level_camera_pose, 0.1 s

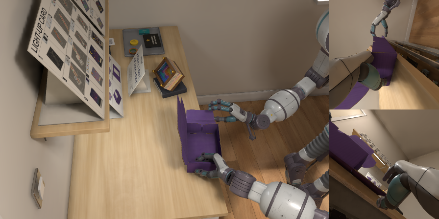R 256 1241 1215, -95 25 18, -26 -96 -5, 64, tips 21 16 153, 30 100 155, 6 100 155. L 158 1230 860, -77 61 20, -14 15 -98, 6, tips 19 -53 151, 30 -79 154, 6 -79 155. Base. Camera 2063, 1 71 71, 100 -1 0
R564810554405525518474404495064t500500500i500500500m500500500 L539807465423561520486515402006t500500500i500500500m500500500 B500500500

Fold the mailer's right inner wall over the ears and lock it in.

R560811554405525518474404495064m499500500 L540812465420556521485515402000t503495498i500503499m500503499
